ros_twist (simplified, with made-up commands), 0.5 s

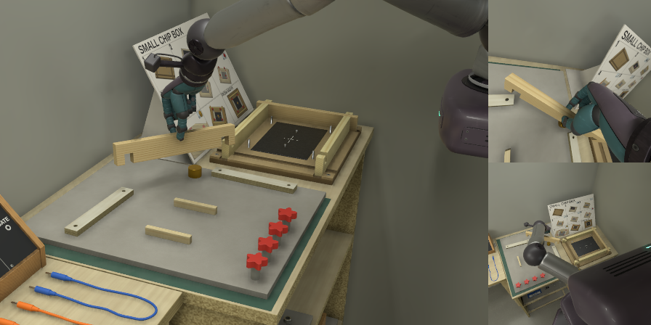R 674 70 122, -7 7 -99, 78 -62 -10, 5, tips 15 33 124, 16 61 125, 7 45 63, -10 41 57, -22 41 51. Base. Camera 134 1230 630, 29 -86 -41, -94 -34 4

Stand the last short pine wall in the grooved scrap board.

twist: {linear: {x: -0.173, y: -0.176, z: 0.000}, angular: {x: 0.14, y: 0.08, z: -0.92}}
gripper: {position: 0.000}
thumb: {thumb_x: 0.000, thumb_y: 0.000, thumb_z: 0.000}
index: {index_x: 0.000, index_y: 0.000, index_z: 0.000}
middle: {middle_x: 0.000, middle_y: 0.000, middle_z: 0.000}
ring: {ring_x: -0.001, ring_y: 0.003, ring_z: -0.001}
little: {little_x: 0.000, little_y: 0.000, little_z: 0.000}
cmd_vel: {linear: {x: 0.000, y: 0.000}, angular: {z: 0.000}}
